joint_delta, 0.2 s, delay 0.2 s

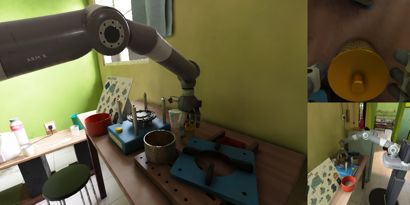R joints 18 69 22 50 -44 76 -30, 791 -111 66, 0 0 -100, 99 17 0, 99, tips 0 -63 176, 30 60 178, 0 60 178, -30 61 178. Torso joints 925. Base. Camera 233 -449 400, 67 69 -28, 70 -71 -7

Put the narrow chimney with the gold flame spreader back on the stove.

R501498501504501496502490t500506500i500495500m500495500r500495500 B500500500
